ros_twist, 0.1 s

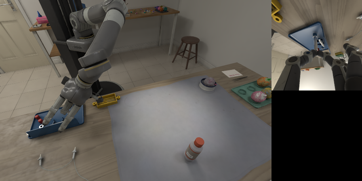R 352 -565 851, -59 -25 -77, 26 -96 12, 0, tips 0 -13 175, 30 94 176, 0 10 178, -30 94 176. Base. Camera 770 -785 1273, -27 68 -68, 94 35 -3

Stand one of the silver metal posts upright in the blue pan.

twist: {linear: {x: 0.001, y: 0.008, z: -0.010}, angular: {x: 0.00, y: 0.00, z: 0.00}}
gripper: {position: 0.000}
thumb: {thumb_x: 0.000, thumb_y: -0.010, thumb_z: 0.005}
index: {index_x: 0.000, index_y: 0.000, index_z: 0.000}
middle: {middle_x: 0.000, middle_y: 0.010, middle_z: 0.010}
ring: {ring_x: 0.000, ring_y: 0.000, ring_z: 0.000}
cmd_vel: {linear: {x: 0.000, y: 0.000}, angular: {z: 0.00}}
